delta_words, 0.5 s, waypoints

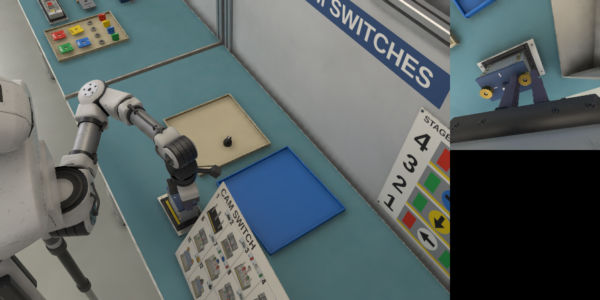R -110 1055 676, 0 100 0, 34 0 -94, 21. Base. Camera 1153, 0 77 63, 100 0 0

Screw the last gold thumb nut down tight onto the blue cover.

R down 1 cw 14 close 9 B500500500
